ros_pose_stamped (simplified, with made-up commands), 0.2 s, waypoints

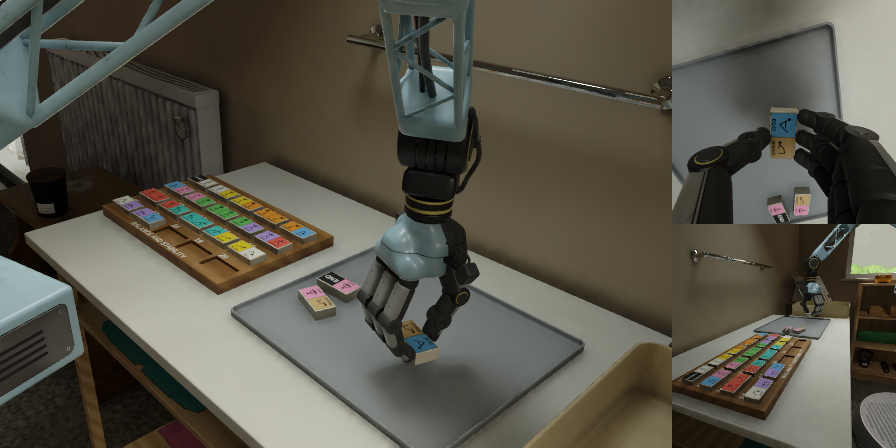R 545 -307 839, -3 2 -100, -83 55 4, 30, tips 0 -29 175, 30 25 178, 0 25 178, -30 25 178. Camera -145 -607 1365, 76 47 -44, 53 -85 1
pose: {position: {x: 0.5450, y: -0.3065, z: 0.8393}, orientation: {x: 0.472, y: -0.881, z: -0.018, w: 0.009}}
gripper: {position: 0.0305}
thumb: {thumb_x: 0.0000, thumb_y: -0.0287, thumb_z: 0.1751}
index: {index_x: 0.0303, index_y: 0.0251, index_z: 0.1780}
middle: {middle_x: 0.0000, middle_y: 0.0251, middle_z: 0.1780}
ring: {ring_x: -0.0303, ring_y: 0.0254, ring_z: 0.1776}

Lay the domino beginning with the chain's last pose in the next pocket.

pose: {position: {x: 0.5564, y: -0.2464, z: 0.8429}, orientation: {x: 0.340, y: -0.940, z: -0.028, w: 0.008}}
gripper: {position: 0.0159}
thumb: {thumb_x: 0.0000, thumb_y: -0.0127, thumb_z: 0.1701}
index: {index_x: 0.0303, index_y: 0.0165, index_z: 0.1754}
middle: {middle_x: 0.0000, middle_y: 0.0148, middle_z: 0.1750}
ring: {ring_x: -0.0303, ring_y: 0.0166, ring_z: 0.1753}
